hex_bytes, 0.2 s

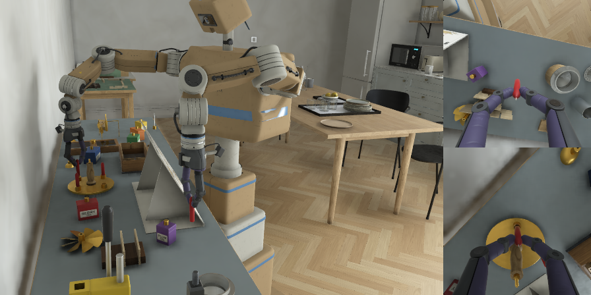R -557 561 1486, 1 100 3, 45 -3 89, 7, tips 0 -10 145, 0 13 146. L -61 450 935, 0 100 0, 52 0 -86, 7, tips 0 11 146, 0 -12 146. Base. Camera 653, 1 31 95, 100 -3 0

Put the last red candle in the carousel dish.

8007FD81C800800800FFF800800800800800800800800800800800800FFF800800800800800800800800800
